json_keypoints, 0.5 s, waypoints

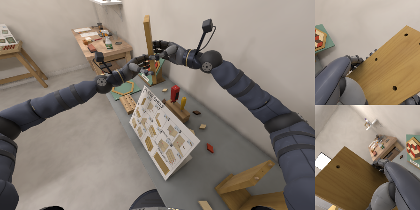R 586 25 491, -6 100 -7, 100 6 -2, 96, tips 14 -11 121, 21 119 115, 4 119 117, -13 120 113, -28 113 96. L 593 21 435, 0 -100 7, -100 0 -5, 96, tips 15 21 118, 20 -115 119, 4 -113 122, -13 -111 119, -28 -106 101. Base. Head 0 47. Camera 130 0 671, 68 0 -73, 0 -100 0
{"right": {"points": [593.6, -94.9, 499.0, 527.9, 20.9, 492.0, 643.7, 28.3, 489.7], "thumb": [14.2, -11.2, 121.1], "index": [21.1, 119.0, 114.8], "middle": [4.0, 119.2, 116.7], "ring": [-12.7, 119.7, 113.0], "little": [-27.5, 112.6, 96.3]}, "left": {"points": [593.2, 140.8, 426.8, 535.0, 21.0, 431.9, 650.9, 21.1, 437.5], "thumb": [14.5, 20.8, 118.1], "index": [20.4, -114.6, 118.8], "middle": [3.7, -112.9, 121.9], "ring": [-12.8, -111.5, 119.3], "little": [-28.3, -106.2, 101.0]}, "base": [0.0, 0.0, 0.000], "head": [0.000, 0.821]}

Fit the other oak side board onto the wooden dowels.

{"right": {"points": [593.8, -95.5, 499.8, 528.1, 20.2, 493.0, 643.8, 27.7, 490.7], "thumb": [15.8, 4.1, 124.2], "index": [20.2, 110.8, 118.1], "middle": [4.1, 112.3, 118.6], "ring": [-12.0, 118.3, 113.5], "little": [-27.4, 112.7, 96.3]}, "left": {"points": [593.9, 141.0, 427.7, 535.4, 21.4, 432.5, 651.2, 21.1, 437.7], "thumb": [14.4, 33.3, 109.5], "index": [21.4, -125.7, 110.4], "middle": [3.6, -126.4, 111.3], "ring": [-12.8, -127.7, 107.6], "little": [-30.0, -122.6, 87.1]}, "base": [0.0, 0.0, 0.001]}
